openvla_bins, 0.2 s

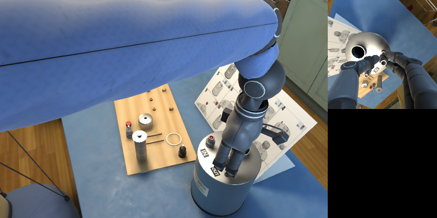R 167 124 655, 0 68 74, -57 60 -56, 14, tips 0 -19 177, 15 16 178, -15 19 178. Base. Camera 845, 0 -68 -73

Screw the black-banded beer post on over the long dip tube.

130 130 128 128 128 128 1 128 128 128 128 128 128 128 128 128 128 128 128
